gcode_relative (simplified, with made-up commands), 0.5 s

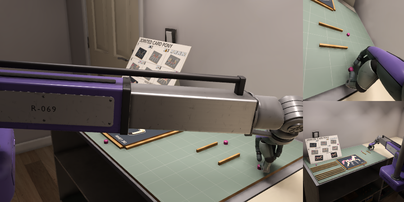R 769 -133 19, 0 0 -100, 52 85 0, 7, tips 17 29 104, 18 66 105, 6 36 87, -8 31 78, -18 32 70. Base. Camera 206 -639 452, 39 86 -33, 91 -41 0

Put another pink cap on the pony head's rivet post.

G91 G1 X0.1 Y0.3 Z-8.6 A0.0 B0.0 C0.0 S2.9
M100 (thumb) 0.1 3.9 -0.1
M100 (index) 0.1 -3.3 -0.6
